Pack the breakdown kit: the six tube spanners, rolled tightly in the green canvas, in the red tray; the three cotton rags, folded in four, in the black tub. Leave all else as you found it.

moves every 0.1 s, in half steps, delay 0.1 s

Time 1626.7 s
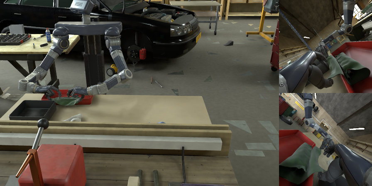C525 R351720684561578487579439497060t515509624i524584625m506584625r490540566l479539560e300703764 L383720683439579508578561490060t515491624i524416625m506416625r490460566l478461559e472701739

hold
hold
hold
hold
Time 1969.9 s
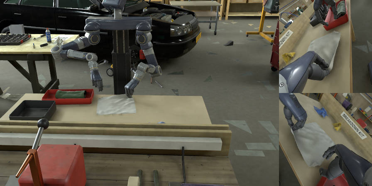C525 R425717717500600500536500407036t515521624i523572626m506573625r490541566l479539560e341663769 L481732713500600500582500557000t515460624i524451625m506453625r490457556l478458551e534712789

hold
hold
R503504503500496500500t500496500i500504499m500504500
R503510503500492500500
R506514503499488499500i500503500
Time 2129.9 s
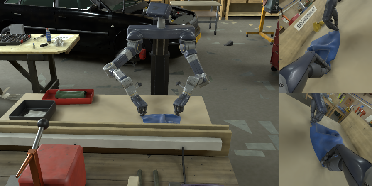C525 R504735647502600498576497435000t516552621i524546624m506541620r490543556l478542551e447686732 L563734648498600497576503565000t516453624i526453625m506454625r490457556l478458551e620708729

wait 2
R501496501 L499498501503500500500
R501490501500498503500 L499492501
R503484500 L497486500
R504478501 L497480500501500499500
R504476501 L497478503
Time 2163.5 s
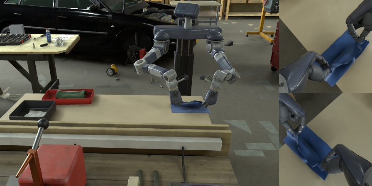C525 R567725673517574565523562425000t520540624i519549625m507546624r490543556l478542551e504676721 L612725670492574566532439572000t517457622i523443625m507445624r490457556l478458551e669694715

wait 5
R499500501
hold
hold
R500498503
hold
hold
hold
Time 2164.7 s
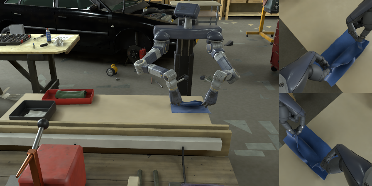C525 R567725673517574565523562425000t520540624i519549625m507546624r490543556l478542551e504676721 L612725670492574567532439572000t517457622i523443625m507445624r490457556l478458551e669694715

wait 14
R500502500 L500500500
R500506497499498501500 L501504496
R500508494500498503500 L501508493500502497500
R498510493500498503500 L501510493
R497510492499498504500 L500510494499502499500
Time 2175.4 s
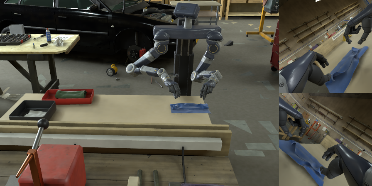C525 R565721685522576439525435428026t515526624i524568626m506567625r490540566l479539560e491709790 L611721681465576444540566564026t514474624i524433625m506432625r490460566l479461560e620723794

R502518504480498492500e551530563 L497522506483494509500
R502514504486498495500e541522546 L497518503488494508500
R501512501490498496500e522512523 L497512500492496506500
R501512499490500496500e506502508 L496510499492498506500e505500510
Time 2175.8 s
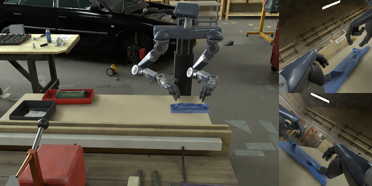C525 R566724685526566429522425438026t515526624i524568626m506567625r490540566l479539560e500714800 L610725681463566435533575557026t514474624i524433625m506432625r490460566l479461560e616720799

R501516493490500496500e504504498 L497510494490498505500e510502507
R502518486491500498500e507508490 L494512489492496503500e506502503
R505520480491498498500e493504472 L492512485493494505500
R505518477491500498500e477494457 L491510483494496503500
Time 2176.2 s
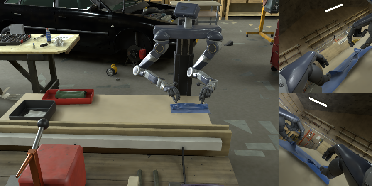C525 R566727683528561426521421443026t515526624i524568626m506567625r490540566l479539560e500715798 L608727679463561430529579554026t514474624i524433625m506432625r490460566l479461560e617720800

R503510476e480494457 L492506482496498502500
R505502477499500499500e494502468 L494502480
R505500483e499504477 L495498485
R505498488e498500482 L498496490
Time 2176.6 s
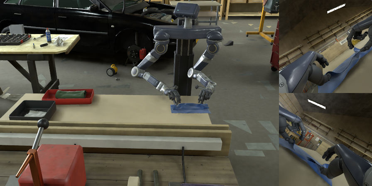C525 R567730677529559424520419445026t515526624i524568626m506567625r490540566l479539560e498715790 L606728674463559428527581552026t514474624i524433625m506432625r490460566l479461560e620722797

R503498494
L500498500
hold
hold
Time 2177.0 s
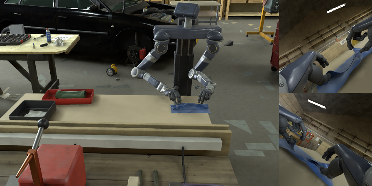C525 R567730676529559424520419445026t515526624i524568626m506567625r490540566l479539560e497715789 L606728673463559428527581552026t514474624i524433625m506432625r490460566l479461560e620723797

hold
L503500503t501495500i500504500m500505500
L502502504
L502504504i500504500m500505500
Lt500497500i500505500m500505500
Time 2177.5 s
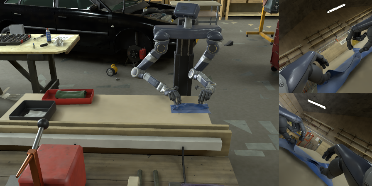C525 R567730676529559424520419445026t515526624i524568626m506567625r490540566l479539560e497715789 L606728673463559428527581552017t515469624i524436625m506437625r490460566l479461560e620722797

L503502503t500497500m500505500
L502502504t500497500i500505500m500505500
L502502504t500497500i500505500m500505500
L502502504t500497500i500505500m500505500
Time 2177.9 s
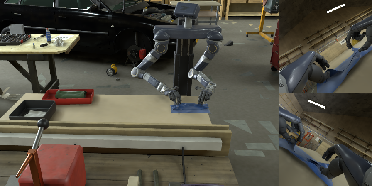C525 R567730676529559424520419445026t515526624i524568626m506567625r490540566l479539560e497715789 L606729674463559428527581552007t515466624i524442625m506443625r490460566l479461560e620722797

L504502504t500496500i500505500m500505500
L504502504t500496500i500505500m500505500
L503502503t500496500i500505500m500505500
Lt500496500i500506499m500506500
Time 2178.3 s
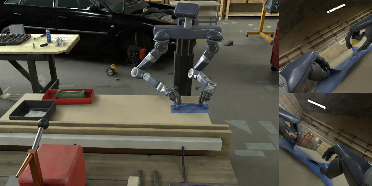C525 R567730676529559424520419445026t515526624i524568626m506567625r490540566l479539560e497715789 L607730674463559428527581552000t515463625i524447626m506449626r490460566l479461560e619722798

Lt500494499i499506498
Lt500493498m500504498
Lt501483494i497508497m499509494r500500498l500499498
Lt502475490i496512495m498513492r500500497l501500497
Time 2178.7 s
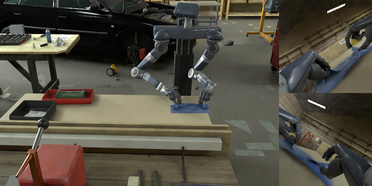C525 R567730676529559424520419445026t515526624i524568626m506567625r490540566l479539560e497715789 L607730674463559428527581552000t515463625i525449626m507450627r490460565l478461559e619722798

Lt502474489i495513495m498514492r500500497l501499497
Lr500500497l501499497
Lr500500497
Lr500500497l500500498
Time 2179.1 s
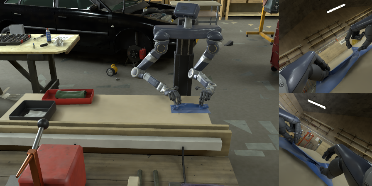C525 R567730676529559424520419445026t515526624i524568626m506567625r490540566l479539560e497715789 L607730674463559428527581552000t512461624i522453625m504451626r490460561l479460555e619722798

L501496501501500499500r500499497l500500498
R500498506e488494495 L500492500504500498500l500500498
R500496508e483488492 L501488499507500498500r500499497l500499498
R499496510499500501500e484486494 L503482497510500495500l500499498
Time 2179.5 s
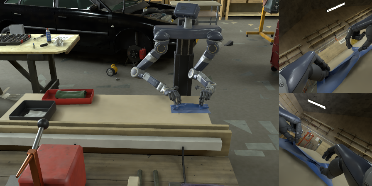C525 R567729677529559424520419445026t515526624i524568626m506567625r490540566l479539560e495713788 L607729674463562430528579555000t512461624i522453625m503451626r490459558l478459553e620723797

R500496511500500503500e487488496 L501480496511500494500r500499498
R502498510503500503500e494494503 L503480494511500494500l500499499
R502498507504498501500 L504480496514500494500r500499499
R500496506504500501500e496496502 L504480496515500492500
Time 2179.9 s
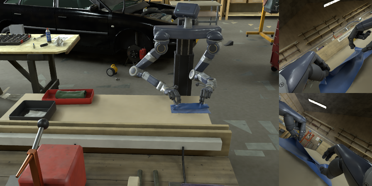C525 R567729678528560425521420444026t515526624i524568626m506567625r490540566l479539560e494712788 L607725673467570437532572562000t512461624i522453625m503451626r490458556l478458551e621724794

R497496506506500503500e490494496 L504480496512500492500e514514473
R500498506506500503500e486488492 L504482496512500492500e517514472
R502496504504500501500e487488488 L504486496511500494500
R500498503503500503500e491492492 L504490498508500497500
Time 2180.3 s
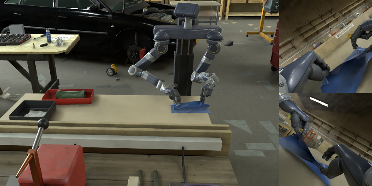C525 R566729679527563428522423441026t515526624i524568626m506567625r490540566l479539560e491710787 L608722671471577444536563569000t512461624i522453625m503451626r490457556l478458551e624726788

L503492500
hold
L501498501500500500500
hold
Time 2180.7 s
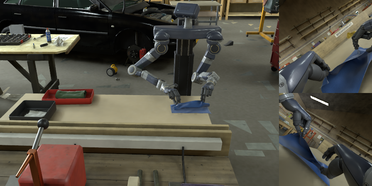C525 R566729679527564428523423440026t515526624i524568626m506567625r490540566l479539560e491709787 L608721671471579445536562570000t512461624i522453625m503451626r490457556l478458551e624727786

hold
hold
R506498503 L500498503501500499500
R510498504501500499500 L502494504
R513498504 L502490504504500498500
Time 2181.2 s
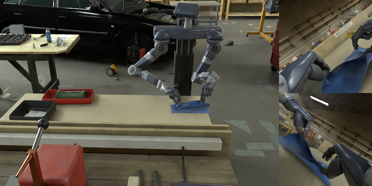C525 R567729679527564428523424440026t515526624i524568626m506567625r490540566l479539560e491709786 L608720671472579446537561570000t512461624i522453625m503451626r490457556l478458551e624727786

R514498502 L499488504504500498500
R514500497 L499488504504498498500
R514502494 L502490504504500498500
R512504492 L502490504504500498500
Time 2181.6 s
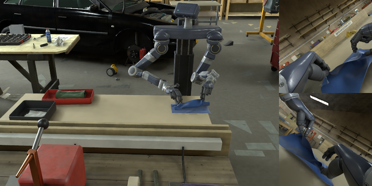C525 R570729679527564429523424440026t515526624i524568626m506567625r490540566l479539560e492711784 L608718672473582449537558573000t512461624i522453625m503451626r490457556l478458551e622726783

R511502491 L500490503503500497500
R507500490 L500492503501500499500
R502500489
R501500487
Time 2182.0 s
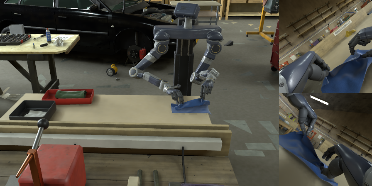C525 R571730676527565429523424440026t515526624i524568626m506567625r490540566l479539560e493712782 L608717672474583450538556574000t512461624i522453625m503451626r490457556l478458551e621726782

R501500487
R497498489
R494498492
R490498496
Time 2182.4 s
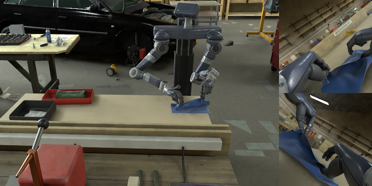C525 R570730673527565429522424439026t515526624i524568626m506567625r490540566l479539560e494713780 L608717672474583450538556573000t512461624i522453625m503451626r490457556l478458551e621726782

R487496499 L503498503
R487496502
R489498503 L504500501
R492498503
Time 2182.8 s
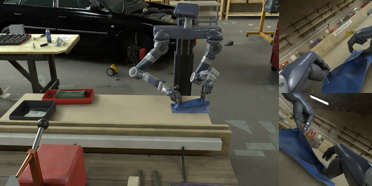C525 R567729673527564429522424440026t515526624i524568626m506567625r490540566l479539560e493712782 L608717672474583450538556573000t512461624i522453625m503451626r490457556l478458551e621726782

R494498503
hold
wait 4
Rt500504500i500494500m500495500
R500500503
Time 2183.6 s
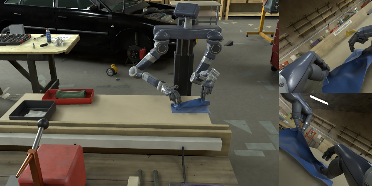C525 R566729673527564429523424440026t515526624i524567626m506567625r490540566l479539560e493711782 L608717672474583450538556573000t512461624i522453625m503451626r490457556l478458551e621726782

R502502504i500494500m500495500
R502502504t500503501i500494500m500495500
R499502504t500503501i500494500m500495500
R499502504t500504500i500494500m500495500
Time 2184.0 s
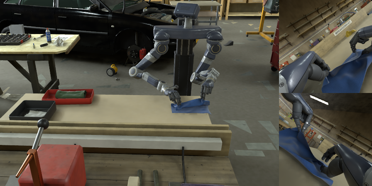C525 R566730674527564428522424440012t515531625i524558626m506559625r490540566l479539560e493712784 L608717672474583450538556573000t512461624i522453625m503451626r490457556l478458551e621726782

R502502504t500506500i500494500m500495500
R502502504t500506500i500494500m500495500
R502502504t500505500i500493499m500494500
Rt500506500i499494499m500494500
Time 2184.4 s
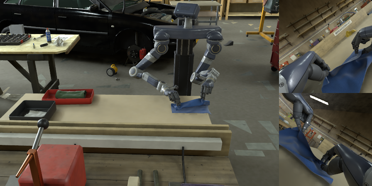C525 R566731674527564428523424440001t515537625i524552626m506554626r490540566l479539560e494712784 L608717672474583450538556573000t512461624i522453625m503451626r490457556l478458551e621726782

R500500503t500506500m500494500
Rt500508499i499496499
Rt501513496i498494498m499494497r500500499l500500499
Rt502522492i496489496m498489494r500500497l500500497
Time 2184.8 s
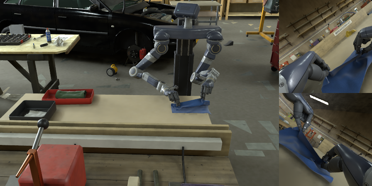C525 R566731674527564429522424440000t515538626i525550626m507550627r490540566l479539559e494712785 L608717672474583450538556573000t512461624i522453625m503451626r490457556l478458551e621726782

Rt503529488i495486494m498486492
Rr500500497l501500497
Rr500500497
Rr500500497l500500498
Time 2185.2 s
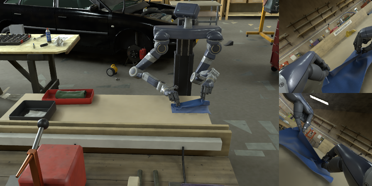C525 R566731674527564429522424440000t514539626i524550626m506550627r490540562l479540556e494712785 L608717672474583450538556573000t512461624i522453625m503451626r490457556l478458551e621726782

Rr500500497l500500498
Rr500500497l500500498 L503498503499500501500
Rl500501498 L503498503494500503500
Rr500501498l500501498
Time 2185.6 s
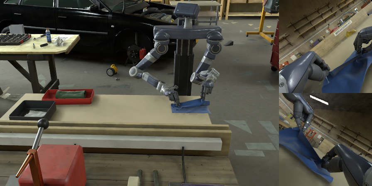C525 R566731674527564429522424440000t514539626i524550626m506550627r491540559l479540553e494712785 L608717672473582449537558573000t512461624i522453625m503451626r490457556l478458551e622726783

hold
Rr499501498l500501499
Rr499501499l500501499
Le511504500
Rr500502499 Le533510500
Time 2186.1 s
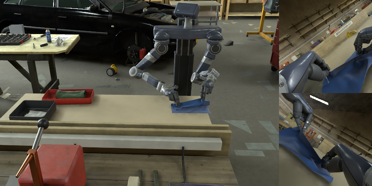C525 R566731674527564429522424440000t514539626i524550626m506550627r490541557l478541551e494712785 L608717672473581448537558572000t512461624i522453625m503451626r490457556l478458551e623727783

Le552516499
Le562518498
Le564514496
L500498503499502501500e554510495
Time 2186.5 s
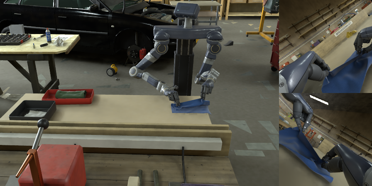C525 R566731674527564429522424440000t514539626i524550626m506550627r490543556l478542551e494712785 L608717672473581448537558572000t512461624i522453625m503451626r490457556l478458551e636730783

Le530506497
hold
hold
hold
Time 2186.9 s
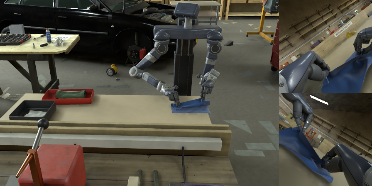C525 R566731674527564428522424440000t514539626i524550626m506550627r490543556l478542551e494712785 L608717672472581448537559572000t512461624i522453625m503451626r490457556l478458551e640731782

L503500503e508500500
L504502504501498499500e527502498
L504504504e549504494
L504504504e569504490
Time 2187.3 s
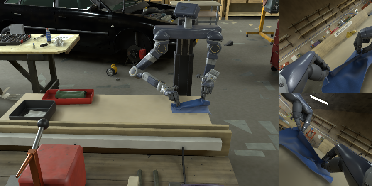C525 R566731674527564429522424440000t514539626i524550626m506550627r490543556l478542551e494712785 L608717673474581448537558572000t512461624i522453625m503451626r490457556l478458551e645731782

Le582500485
L501500501e584494480
L500494500499500501500e576490477
L500494500e560490479
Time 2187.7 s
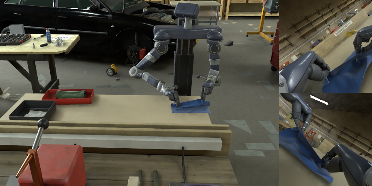C525 R566731674527564428522424440000t514539626i524550626m506550627r490543556l478542551e494712785 L609717672473581448537558572000t512461624i522453625m503451626r490457556l478458551e662730778

L499494501497502500500e538492486
L499496501e517496494
Le504498498
hold
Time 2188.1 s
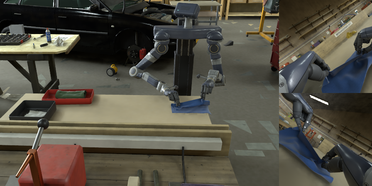C525 R566731674527564428522424440000t514539626i524550626m506550627r490543556l478542551e494712785 L608717672473581447538559571000t512461624i522453625m503451626r490457556l478458551e667729776

hold
hold
R501500501e520518516
Re547536538
Re557538542
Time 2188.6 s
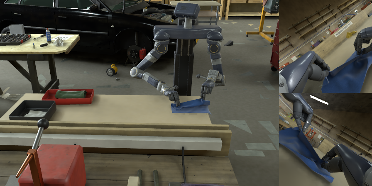C525 R566731674527564428522424440000t514539626i524550626m506550627r490543556l478542551e499716789 L608717672473581447538559571000t512461624i522453625m503451626r490457556l478458551e667729776

Re549528532
Re536520523
Re527514514
Re519508509
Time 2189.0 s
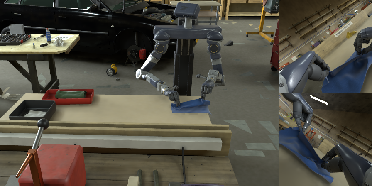C525 R566731674527564428522423440000t514539626i524550626m506550627r490543556l478542551e508721794 L608717672473581447538559571000t512461624i522453625m503451626r490457556l478458551e667729776

hold
Re512506505
hold
R500498503e510504504
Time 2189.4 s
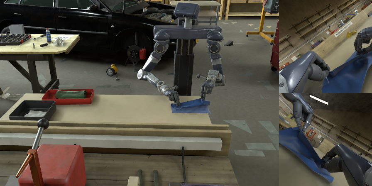C525 R566731674527564428522423440000t514539626i524550626m506550627r490543556l478542551e510722796 L608717672473581447538559571000t512461624i522453625m503451626r490457556l478458551e667729776

R499496504503500503500 L501498501503500500500
R500492503506500503500 L501498501504500498500
R500490503510498504500 L502496504507502495500
R499484504514498505500 L502496504510502495500
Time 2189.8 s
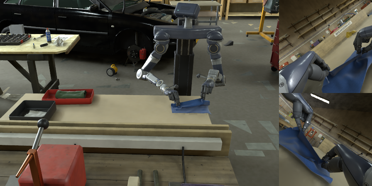C525 R566730675526568432524427436000t514539626i524550626m506550627r490543556l478542551e505719792 L609717672474583450539556573000t512461624i522453625m503451626r490457556l478458551e668729773

R497480503516498506500 L502496504513502495500
R500478503516498506500 L502494504511502494500
R500478503516498506500 L502492504511502494500
R502476504514498508500 L502492504511502494500
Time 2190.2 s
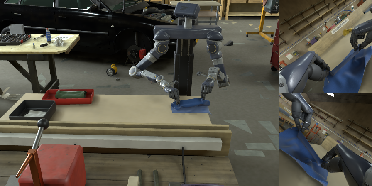C525 R565726676524577441528437428000t514539626i524550626m506550627r490543556l478542551e490708779 L609716673477588458542548577000t512460624i522453625m503451626r490457556l478458551e674726765

R502478504514498508500 L502492504511502494500
R502482504516498506500 L502494504511502494500
R502484504516498506500 L502494504511502494500
R501484501517498508500 L502494504511502494500
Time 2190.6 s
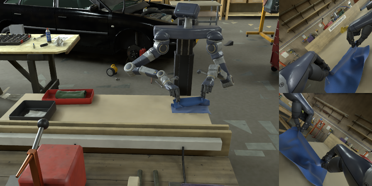C525 R566722676520585451533447422000t514539626i524550626m506550627r490543556l478542551e482696767 L609715674481592466545539580000t512460624i522453625m503451626r490457556l478458551e678722756

R503482503517498508500 L503492503511502494500
R503482503514498508500 L501492501511502494500
R502484504514498508500 L502494504510502495500
R502484504516498506500 L500494506508502494500
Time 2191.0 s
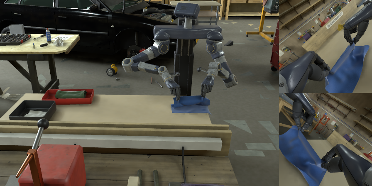C525 R566719677516591463537459416000t514539626i524550626m506550627r490543556l478542551e478683756 L609714675484595474548530582000t512460624i522453625m503451626r490457556l478458551e681718748

R502482504516500506500 L502492504510502493500
R501484501516500506500 L500492503511502494500
R501486501517498508500 L501494501511500494500
R501486501516498509500 L501494501511500494500
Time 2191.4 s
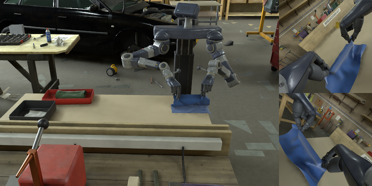C525 R566716678512596475539472412000t514539625i524550626m506550627r490543556l478542551e478670748 L609713675489598482550521584000t512460624i522453625m503450626r490457556l478458551e682714741

R501486501514498508500e507440469 L501494501511502494500
R501488501516500506500 L501494501510502495500
R501490501517500505500 L501494501511500497500
R501490499517500502500 L503496500514498497500
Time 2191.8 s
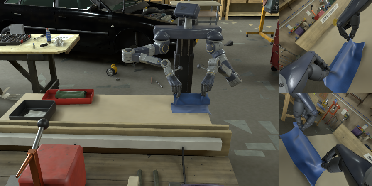C525 R566714678507599487541485410000t514539625i524550626m506550627r490543556l478542551e480659742 L610712675492599490551512585000t512460624i522453625m503450626r490457556l478458551e682709735

R500490497517502499500 L503496497515498498500
R500492497518502501500 L500498497515498498500
R501494496517502502500e511474483 L501498496515498498500
R501496496516502501500 L501498496515500498500
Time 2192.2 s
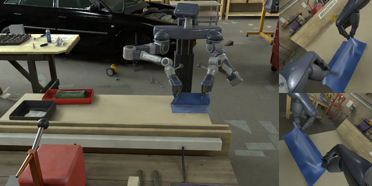C525 R566713677506600500539497408000t514539625i524550626m506550627r490543556l478542551e482653738 L610711675494600502550501587000t512460624i522453625m503450627r490457556l478458551e681705729

R501498496517502499500 L501498496515498498500
R501498496516502501500 L503500497513498498500
R500498497513500501500 L501498499510500498500
R499496499508500500500 L501498499508500500500
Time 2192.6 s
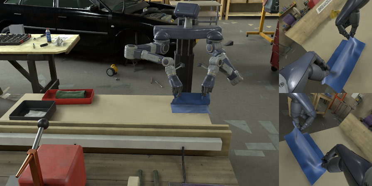C525 R566712677506599512538509408000t514539625i524550626m506550627r490543556l478542551e485652735 L610711674496599513549491587000t512460624i522453625m503450627r490457556l478458551e680702726

R500498500506500500500
hold
hold
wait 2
R500502497504502501500 L500502497504498498500
